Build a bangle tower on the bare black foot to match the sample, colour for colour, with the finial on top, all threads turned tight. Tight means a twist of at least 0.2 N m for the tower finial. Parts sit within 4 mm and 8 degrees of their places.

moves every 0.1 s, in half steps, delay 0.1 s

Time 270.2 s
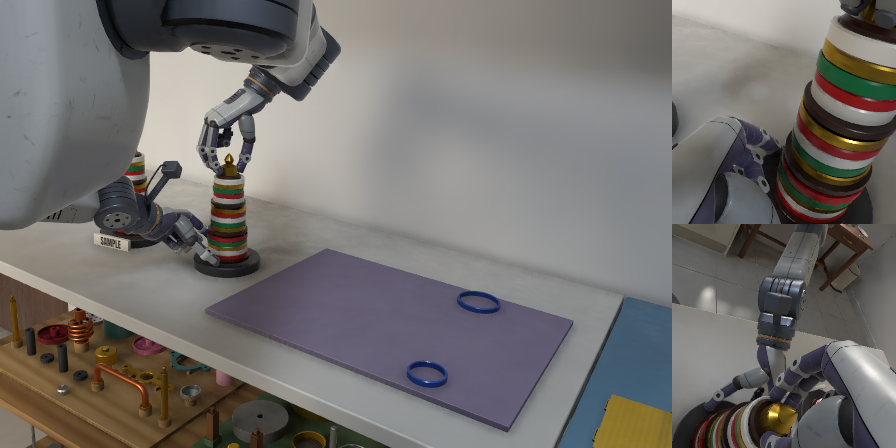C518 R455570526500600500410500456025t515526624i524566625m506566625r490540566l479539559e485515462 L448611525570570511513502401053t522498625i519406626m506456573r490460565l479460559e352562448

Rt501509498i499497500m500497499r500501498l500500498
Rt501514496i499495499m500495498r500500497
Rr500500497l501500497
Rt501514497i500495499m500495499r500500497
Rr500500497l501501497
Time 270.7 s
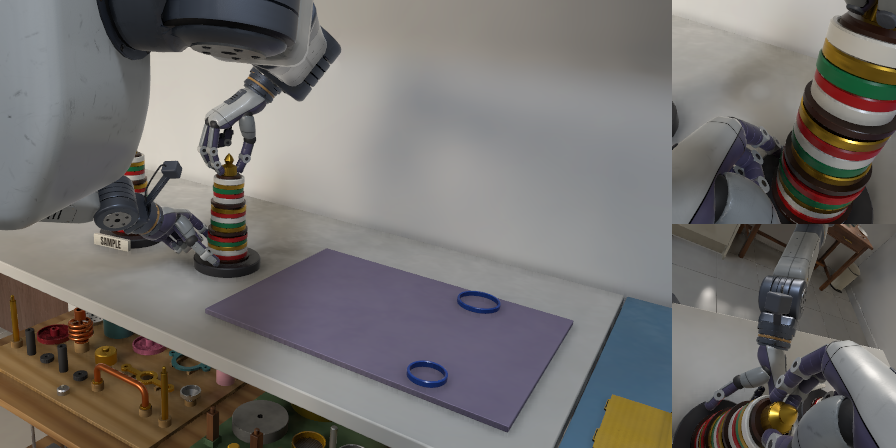C518 R455570526500600500410500456020t515529624i523564625m506564624r490540563l479539557e485515462 L448611525570570511513502401053t522499625i519406626m506456573r490460565l479460559e352562448

R498502504500512500500r500500497
R498504504500534500500m500496498r500500497l500500498
R500504504500556500500r500500497l500500498
R500504502500578502500e608566453
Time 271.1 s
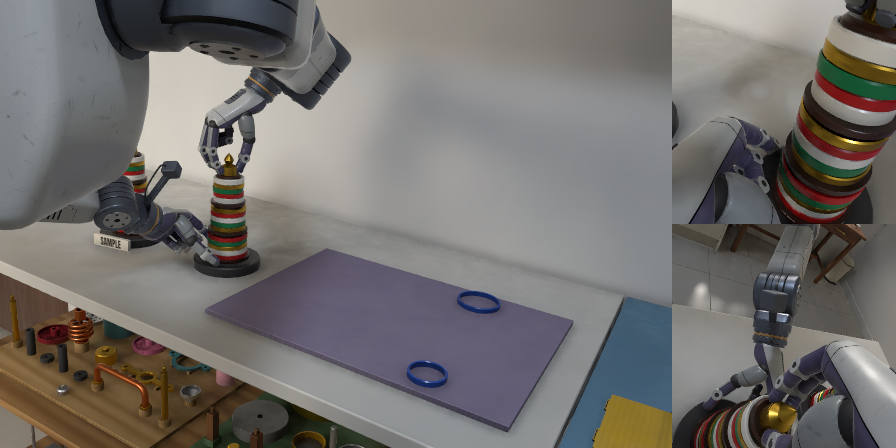C518 R455570526501600500406501465020t514528624i524564625m506563625r491540560l479540554e491519460 L448611525570570511513502401053t522499625i519406626m506456573r490460565l479460559e352562448

R500504502500592502500
R500504502500604502500t503512496i499495498r499501499l500501499
R500504504500610502500
R498504504500610502500e551546450
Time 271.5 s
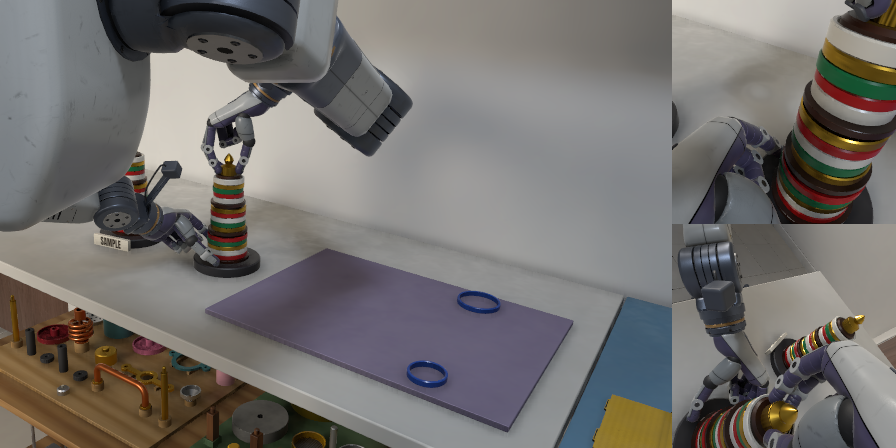C518 R455570526501600500405501532019t513529624i524564625m506564624r490540557l479540552e514532448 L448611525570570511514502401053t522498625i519406626m506456573r490460565l479460559e351562448

R498504504500610500500t504512497r500501499l500501499e524546460
R498504504500610500500
R500502504500612500500
R500502504500614500500t505512497r500502499
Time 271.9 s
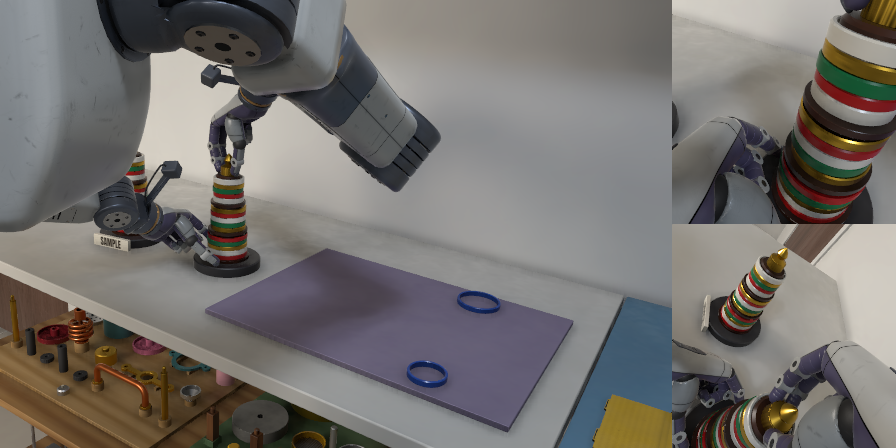C518 R455570526500600500443500583019t514529624i524564625m506564624r490541557l478541551e517538443 L448611525570570511513502401053t522499625i519406626m506456573r490460565l479460559e351562448

R499502506500616500500
R499502506500614498500
R499502506500612498500e419502533
R499502506498594498500
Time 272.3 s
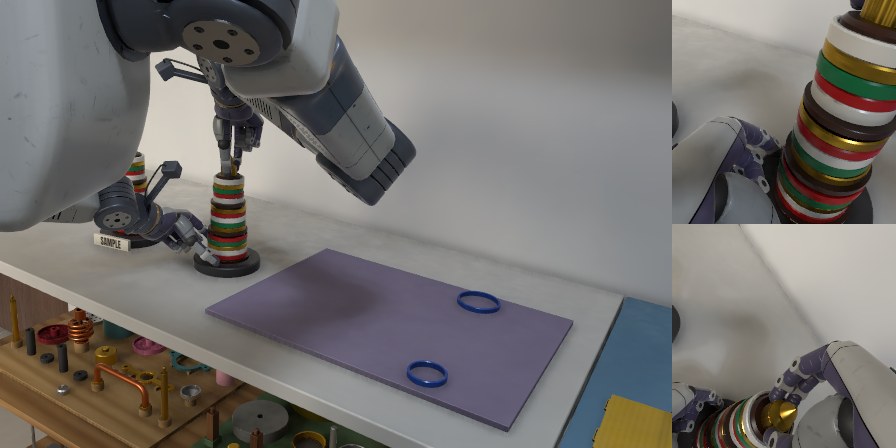C518 R455570526499600500516500599019t514530624i524565625m506565624r490543556l478542551e508543444 L448611525570570511513501401053t522498625i519406626m506456573r490460565l479460559e351562448

R499502506498570498500
R502504504500498500500t508512497i498494498m500494498
R502504504500474500500
hold
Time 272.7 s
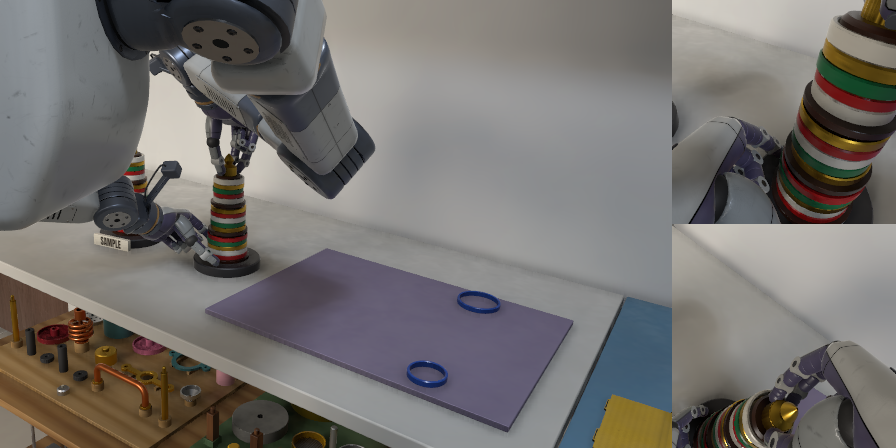C518 R455570526499600501549500587019t517530624i524564625m506565625r490543556l478542551e502543447 L447611525570570511513502401053t522499625i519406626m506456573r490460565l479460559e352562448

Rt501511497
hold
Rt500510497i499494499
Rt500504499i500497499m500497499
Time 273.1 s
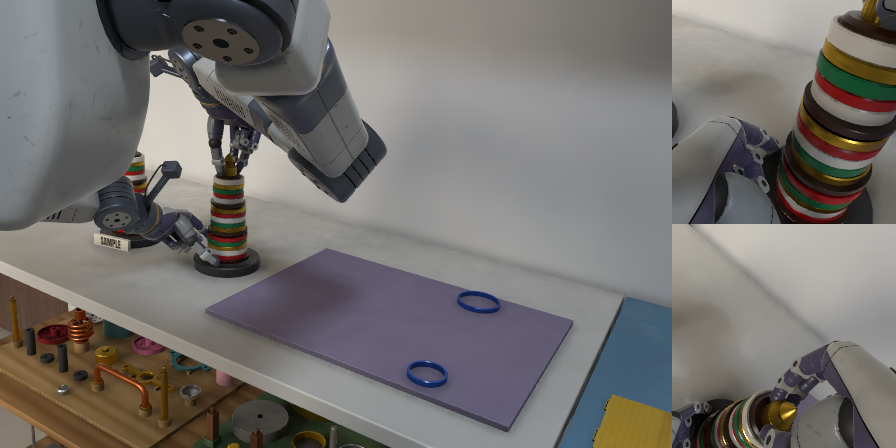C518 R455570526499600501546500589019t518530624i523565625m506565625r490543556l478542551e502543447 L447611525570570511513501401053t522498625i519406626m506456573r490460565l479460559e352562448

R501502506500496500500t501500500i500501500m500501500
R501502506500480500500t500497500i500503500m500503500
R501504506500456500500i500503500m500503500
R501504506498428500500t500498500e558490483
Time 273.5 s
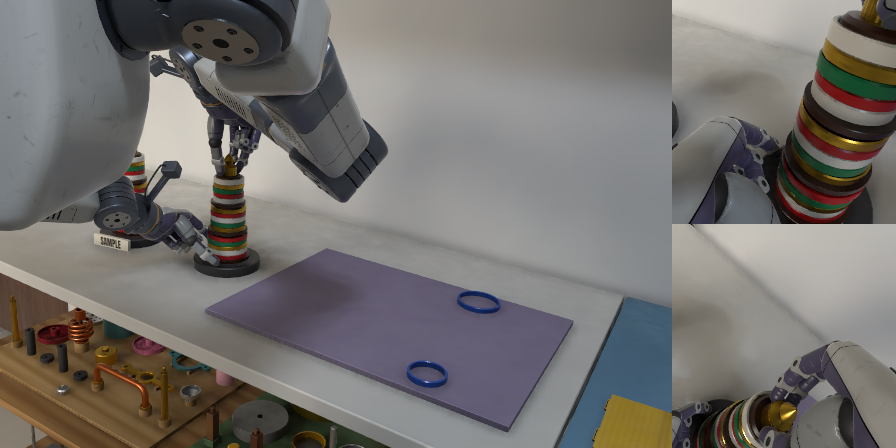C518 R455570526499600501538500592024t518528624i523567625m506567625r490543556l478542551e504543446 L447611525570570511513501401053t522498625i519406626m506456573r490460565l479460559e352562448

R502504504498404500500i500499500
R502502504500390502500i500499500
R502502504500386502500t499498500i500501500m500501500r500498502l500499501
R503502506500388502500r500498504l500500503
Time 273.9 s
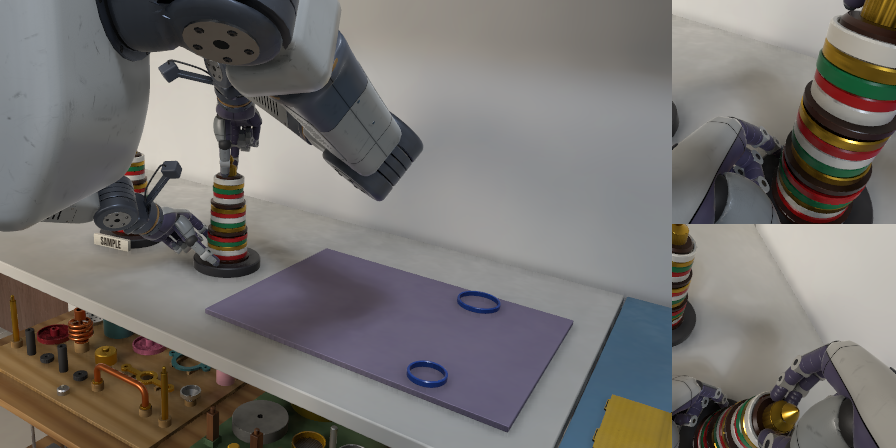C518 R455570526500600499475501597026t518527624i524567625m506568625r490543556l478542551e516539443 L448611525570570511513501401053t522498625i519406626m506456573r490460565l479460559e351562448

R501502506500390502500t498498500r500499503l500499503e513462515
R501502506500404502500r500500502
R501500506500420502500r500500502l501498503
R499502506500446504500t499499500i500501500l501498503
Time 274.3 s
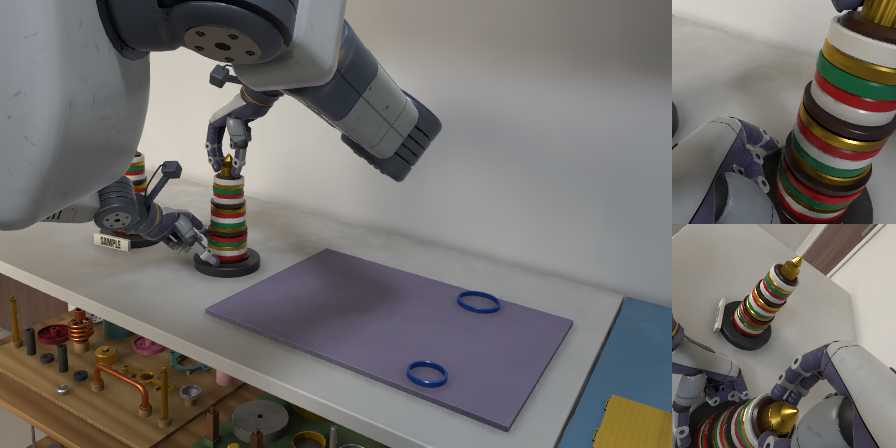C518 R455570526501600499423501564029t516525624i524569625m506569625r490541559l478541554e517534445 L448611525570570511513501401053t522498625i519406626m506456573r490460565l479460559e352562448

R499502506500474502500i500501501m500501501r500500502l501499503
Rr500500502
Rr500500502l500500502
Rr500500502
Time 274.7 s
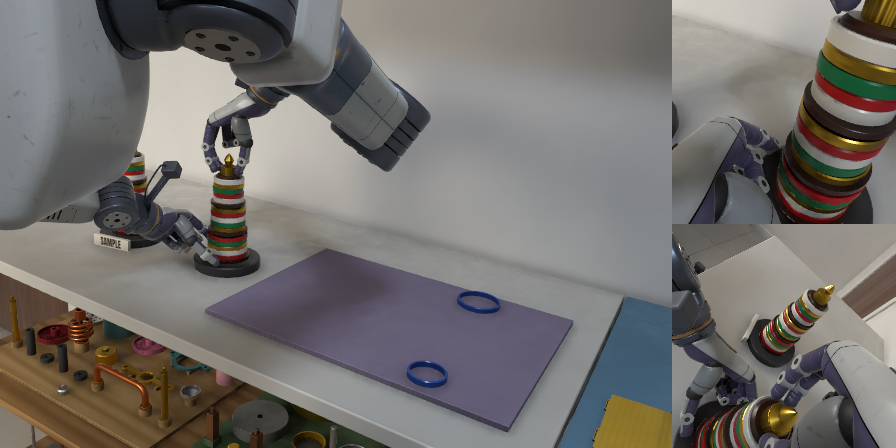C518 R455570526500600499410500544031t516524624i524570626m506570626r490541562l479539557e514533448 L448611525570570511513501401053t522498625i519406626m506456573r490460565l479460559e352562448

Rt499505501i500493500m500493500r500499503l500500502
Rt499511501i500488500m500488500
Rt500511500i500493499m500494499
Rt500503499i500497499
Rt501516494i499493497m500493496r500500499l500500499
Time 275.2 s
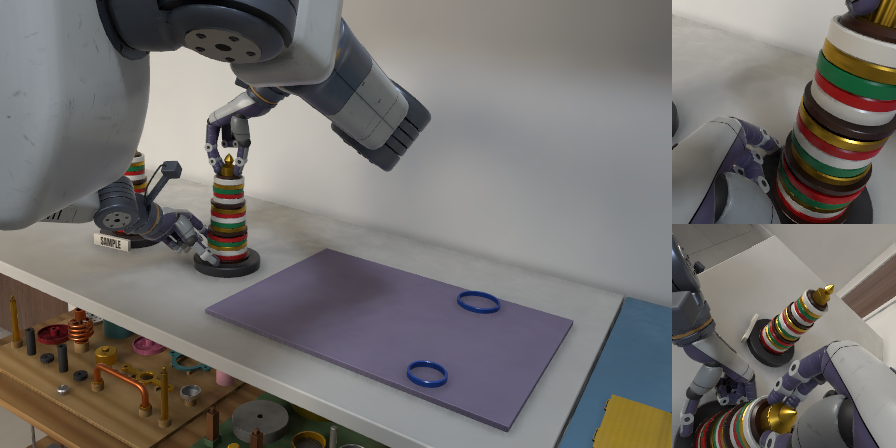C518 R455569526500600499410500544021t515527626i524563626m506564626r490540566l479539560e514533448 L448611525570570511513501401053t522498625i519405626m506456573r490460565l479460559e352562448

Rt502527489i498487495m499486494r500500497l501500497
Rt504538483i497481493m499481491
Rt505541480i496479492m499479490r500500497l501501497
Rt504541480r500500497l501500497
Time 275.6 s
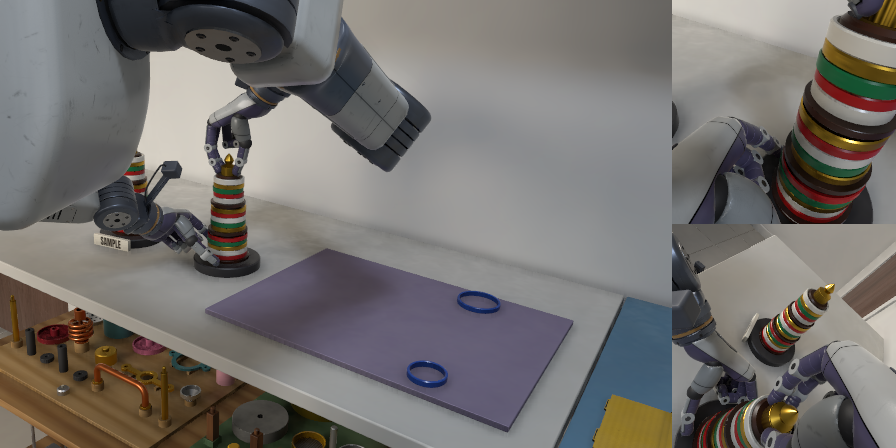C518 R455570526500600499410500544017t516529624i525561625m506563625r490540563l479539557e514533448 L448611525570570511514501401053t522498625i519405626m506456573r490460565l479460559e352562448

Rl500500498
Rt503540480i496481492m498480490r500500497l500500498
Rt503538483i497482493m498481491l500500498
R502502504500504500500t502534485i497484493m498483492r500501497l500501498
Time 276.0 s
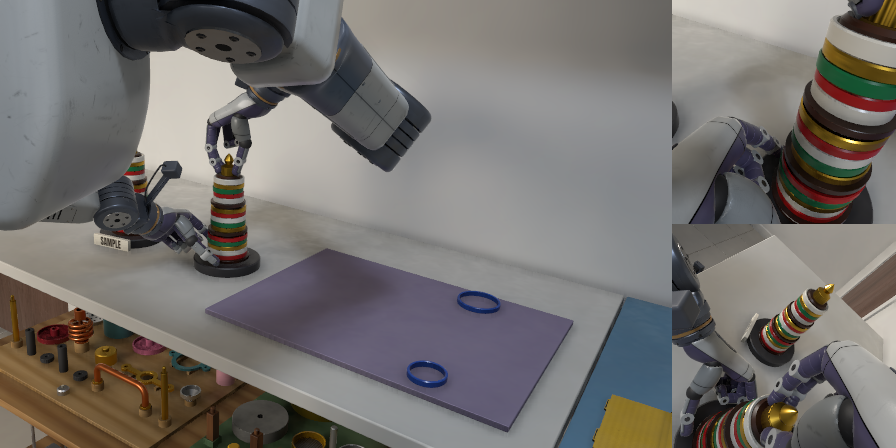C518 R455570526500600499410500544017t516529624i524561625m507563625r491540559l479539554e514533448 L448611525570570511514502401053t522498625i519405626m506456573r490460565l479460559e352562448

R501502506500512500500t502533486i497484494m498484492l500501498
R502502504498522500500t502531487i497485494m499484493
R501502506498526500500i498486495m499485493r499501499l500501499
R501502506500526500500t504530488
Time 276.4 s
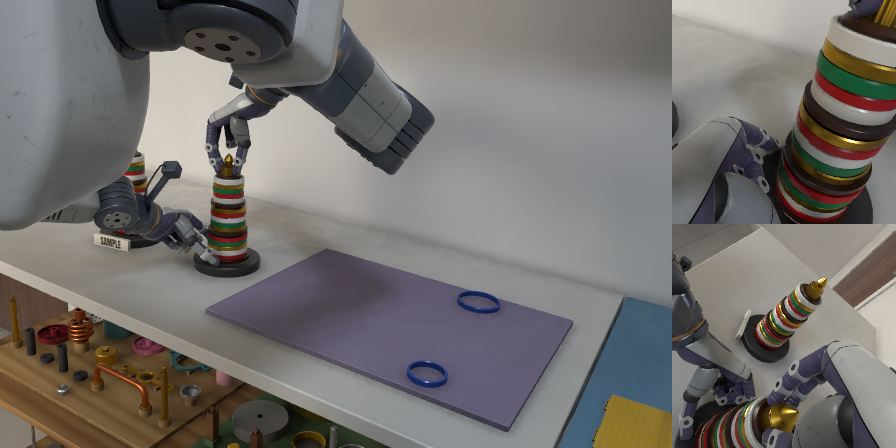C518 R455570526500600499415500553017t514529624i524561625m507563626r491541557l479540552e515533447 L448611525570570511514501401053t522498625i519405626m506456573r490460565l479460559e352562448

R501502506500526500500i497487495r499501499l500501499
R501502506500526500500
R501502506500526500500e512498495
R503502506500524500500t508529489i497489496r500502500
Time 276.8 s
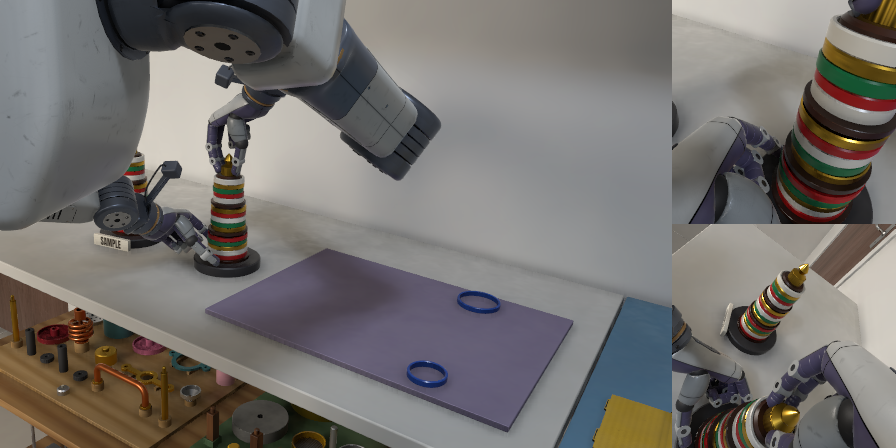C518 R455570526499600499426500568017t510530624i524559625m506564626r490542556l478541551e518535445 L448611525570570511513501401052t522498625i519405626m506456573r490460565l479460559e352562448

R503502508500518500500t510529489
R503502508500514500500t511529489m500483492
R505502508500512500500
R505502508498510500500
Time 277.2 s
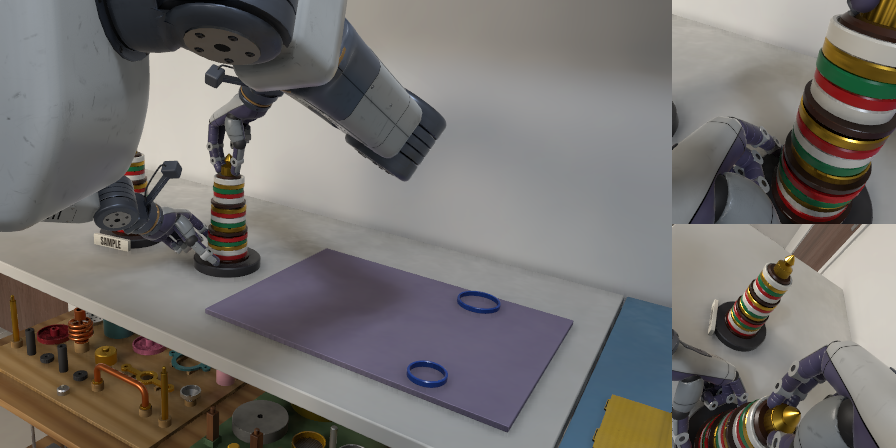C518 R455570526499600500433500574017t510530624i524559625m508564626r490543556l478541551e519535444 L448611525570570510513501401052t522498625i519405626m506456573r490460565l479460559e352562448

R503502506498510500500t512529489m498482492 L496528498
R503502506500510500500
R503502506500510500500t514530488m497482492
R505502507500510498500
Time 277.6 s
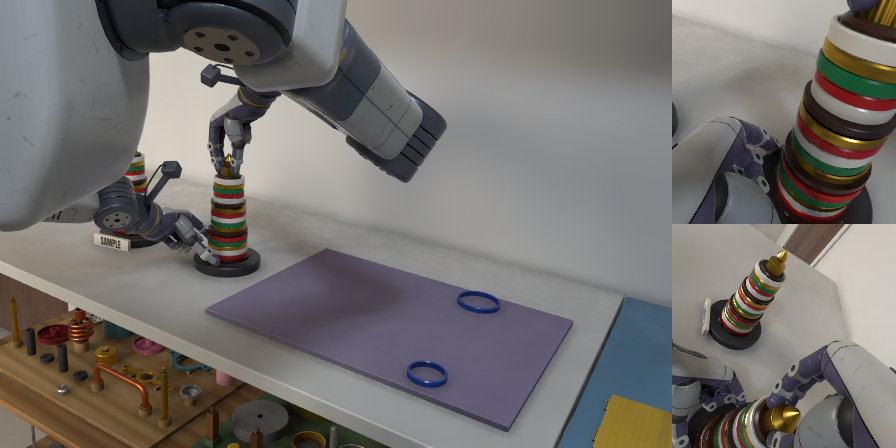C518 R455570526499600500437499578016t510530624i524558625m508565626r490544556l478541551e519535444 L448611525570570510513501401052t522498625i519405626m506456573r490460565l479460559e351562448

R505502507498510498500
R505502508498512500500 L496528500
R502504504500500500500t514531487i498490496m499481491
hold
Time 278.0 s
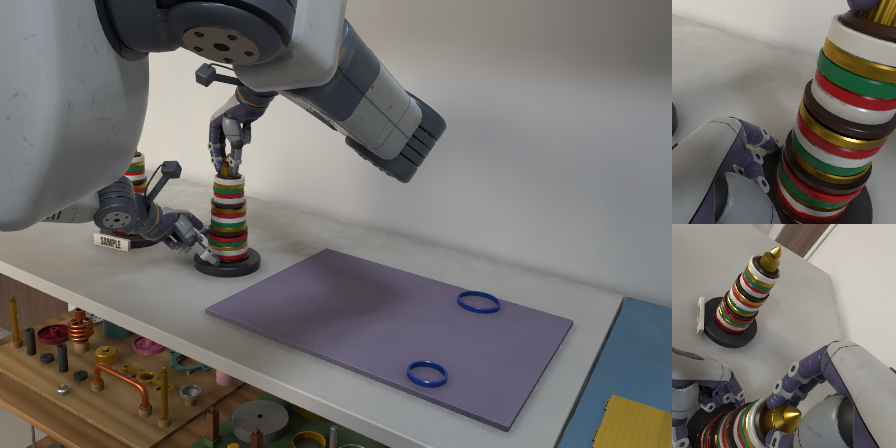C518 R454570526499600499440500580016t511530624i524558625m506565626r490544556l478541551e519535444 L448611525570570510513501401052t523497625i519405626m506456573r490460565l479460559e352562448

hold
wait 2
Rt511525491i498492497m499484493
Rt504510498i499497499m499494498
Rt500499500i500501500m500501500
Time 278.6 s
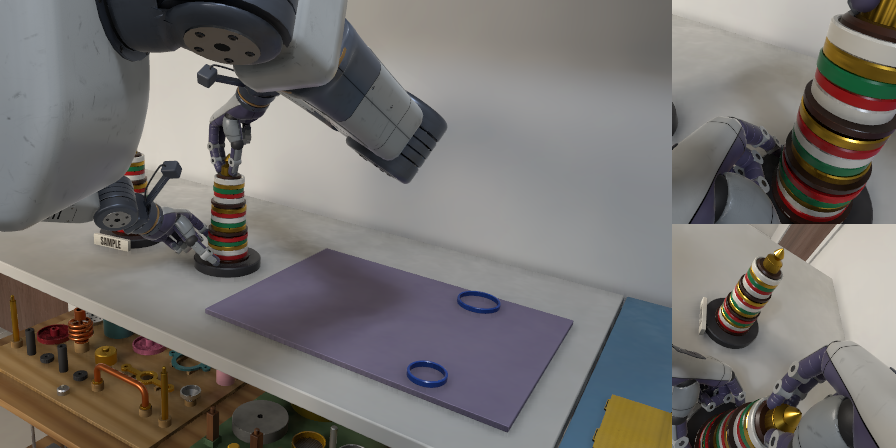C518 R454570526499600500439500579017t513530624i524558625m507565626r490544556l478541551e519535444 L448611525570570510513501401052t522498625i519405626m506456573r490460565l479460559e351562448

Rt500497500i500503500m500503500
Rt500496500i500505500m500504500
Rt502491499i500513500m500509499r500500503l501498502
Rt502493500i500513500m500509499r500498506l500498505
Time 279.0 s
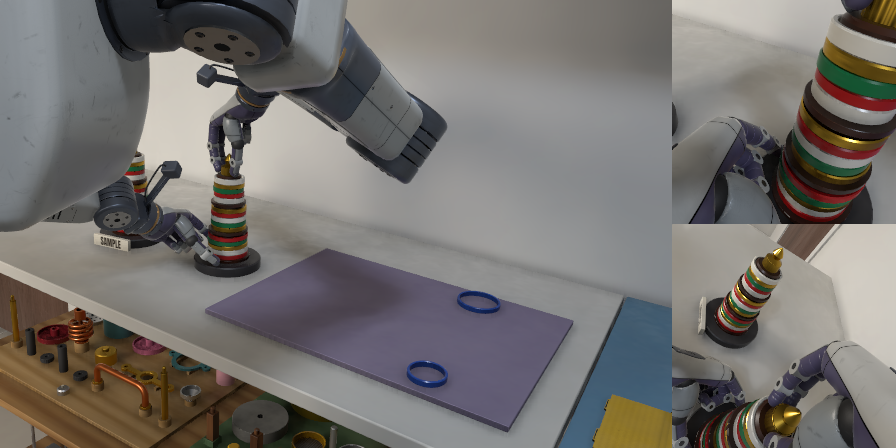C518 R455570526499600500439500579028t512524624i524565625m507570626r490543557l478541551e519535444 L448611525570570510513501401052t523498625i519405626m506456573r490460565l479460559e352562448

Rt502497500i500508500m500503500r500499503l500499504
Ri500502500m500498500r500498505l500501504
Rt501501500l501500504
Rr500498503l501499504
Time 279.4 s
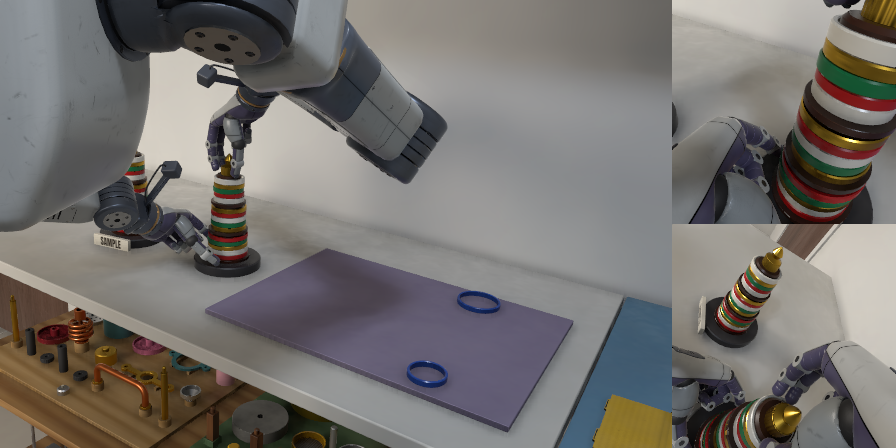C518 R455570526499600500439500579037t514521624i524573625m507573625r490541562l478540556e519535444 L448611525570570510513501401052t523498625i519405626m506456573r490460565l479460559e352562448

Rr500500502
Rr500500502
hold
R501494506t500488500i500511500m500512500 L496520498i497501500r500500499
R502474504 L496500498t492504500i496499500r500499500
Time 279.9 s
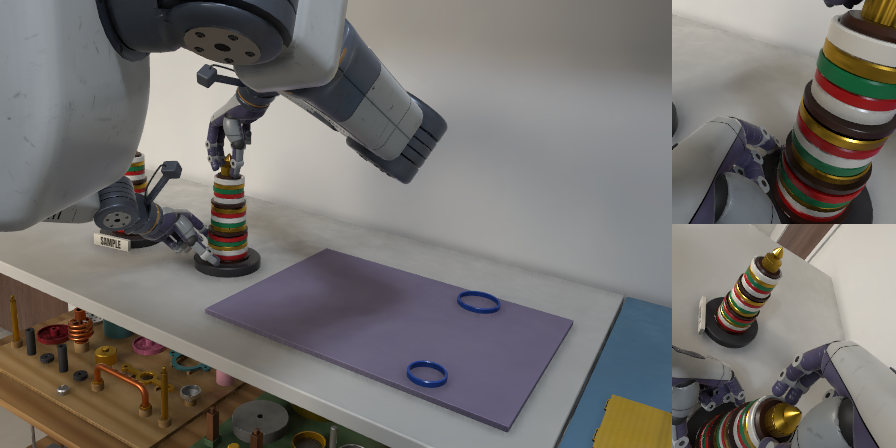C518 R455570526499600500439500579037t515521624i524573625m507573625r490540566l479539560e519535444 L448611525570570510513501401052t523498625i519405626m506456573r490460565l479460559e352562448

R504450498 L478482496t492508500i496496500m500500501r500500501l500501501
R514432483i500503500 L442468493t494509499i498496499m500500502
R528428460 L421456489t497506499i499497499
R542438435 L423448485e416466497
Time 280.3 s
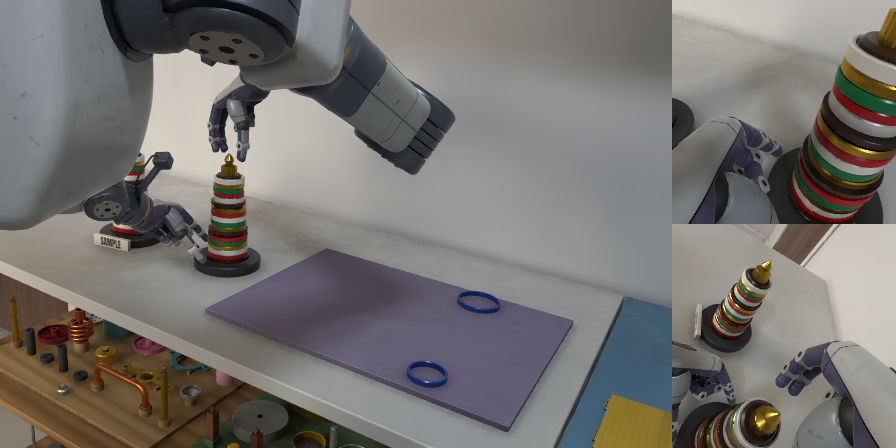C518 R456560525499600500439500579059t515509624i524584625m507584625r490540566l479539560e521532444 L441607524569572510514500401062t515505625i516401626m506456574r490460566l478461559e346561448

R553452422 L443446489t500501500
R555462424 L464456495
R548470438 L482472498
R532478455
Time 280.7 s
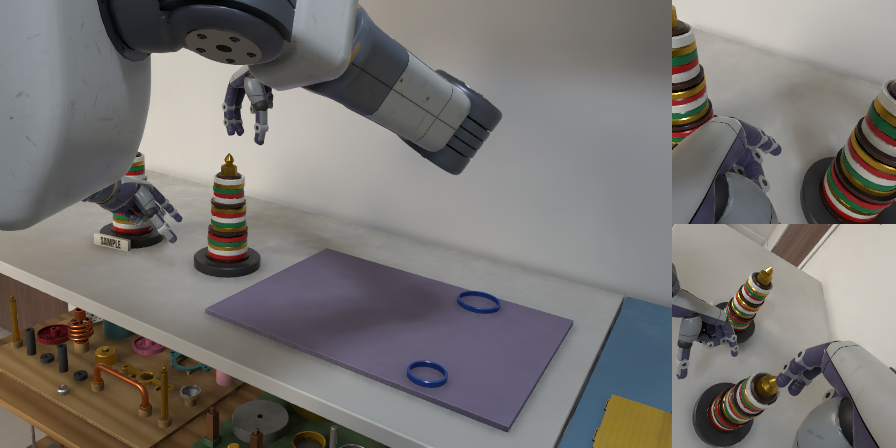C518 R466550510499600500439499580060t515509624i524584625m507584625r490540566l479539560e533529436 L430598522569572510514500401064t515507624i515400625m506456574r490460566l478461559e332555447

R518488474
R507496489
hold
hold
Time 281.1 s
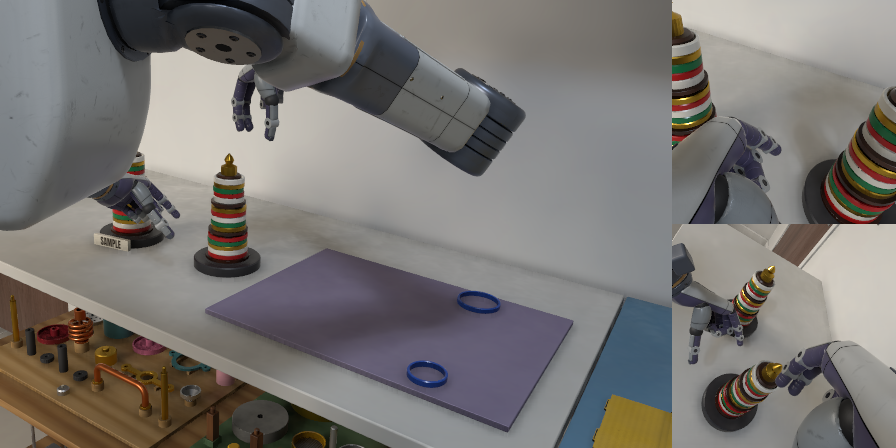C518 R469548505499600500439500579060t515509624i524584625m507584625r490540566l479539560e538528431 L430597522569572510514500401064t515507624i515400625m506456574r490460566l478461559e331554447

R500500500
hold
hold
hold
R500498496 L500500500
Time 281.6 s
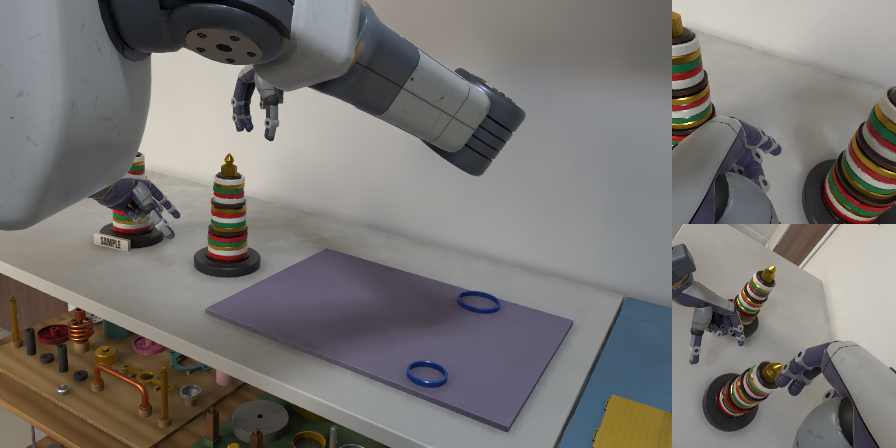C518 R469547505499600499439500579060t515509624i524584625m507584625r490540566l479539560e538528431 L430597522569572510514500401064t515507624i515400625m506456574r490460566l478461559e331554447

R498496496
hold
hold
hold
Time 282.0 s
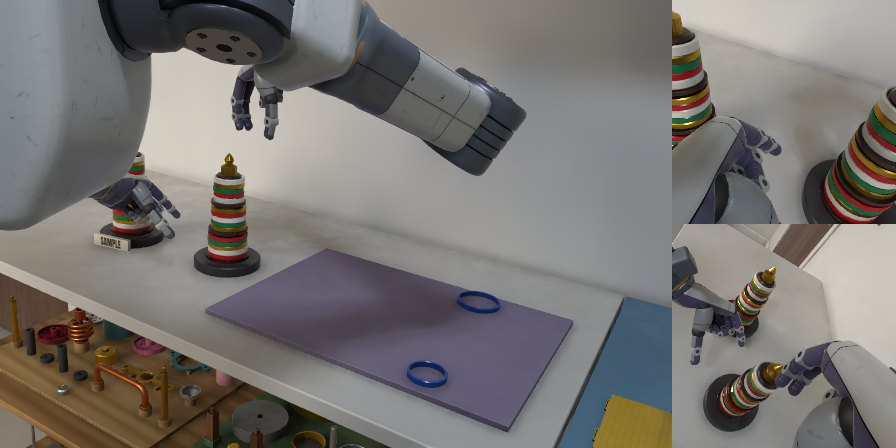C518 R469547505499600500439500579060t515509624i524584625m507584625r490540566l479539560e538528431 L430597522569572510514500401064t515507624i515400625m506456574r490460566l478461559e331554447

hold
hold
hold
hold
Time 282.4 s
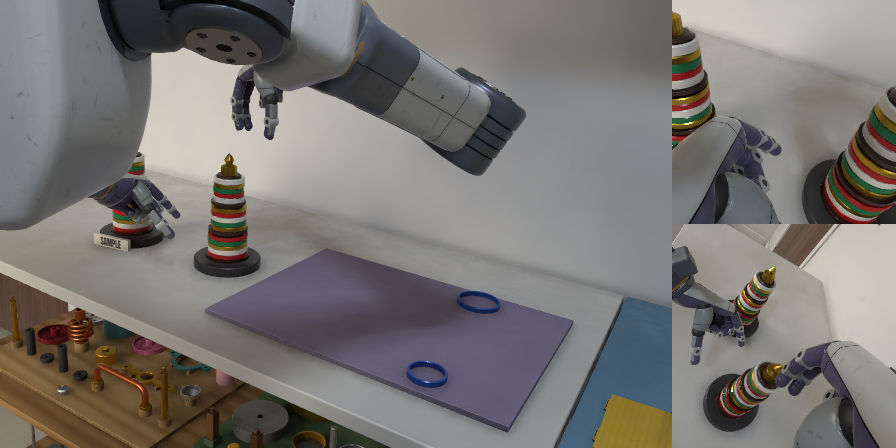C518 R469547505499600499439500579060t515509624i524584625m507584625r490540566l479539560e538528431 L430597522569572510514500401064t515507624i515400625m506456574r490460566l478461559e331554447

hold
hold
hold
hold
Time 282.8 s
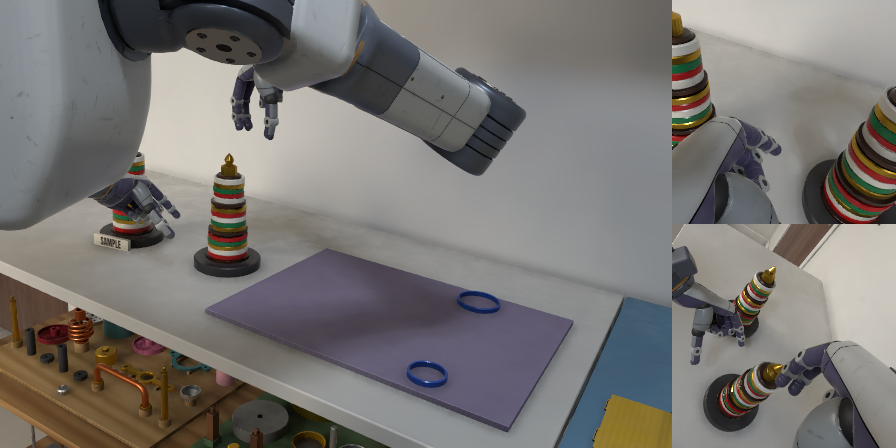C518 R469547505499600499439500579060t515509624i524584625m507584625r490540566l479539560e538528431 L430597522569572510514500401064t515507624i515400625m506456574r490460566l478461559e331554447

done
